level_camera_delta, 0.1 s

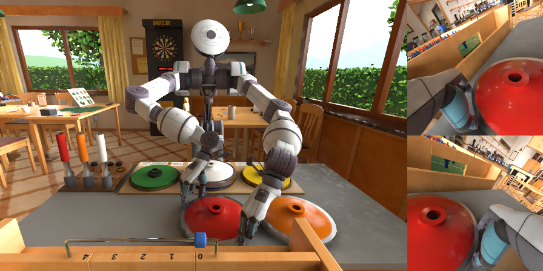R -32 485 677, 8 99 -12, -82 0 -57, 32, tips 8 24 151, 21 98 155, 9 54 92. L 146 484 512, -11 99 8, 55 0 83, 31, tips 10 -27 151, 20 -101 155, 8 -55 92. Base. Camera 505, 0 29 96, 100 -1 0

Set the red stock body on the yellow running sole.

R511503489498499500483t513510500i502485498m500500496 L481505510502502502484t512491500i503520498m500500496 B500500500
